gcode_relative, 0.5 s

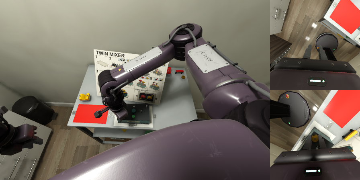R 358 -42 78, 0 0 -100, 97 25 0, 22. L 341 302 192, 0 0 -100, 1 -100 0, 24. Base. Head -24 57. Camera 118 -27 686, 50 -22 -84, -40 -92 0

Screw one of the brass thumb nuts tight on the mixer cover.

T1 G91 G1 X0.1 Y0.6 Z-0.3 A-0.1 B0.1 C-58.1 S17.5
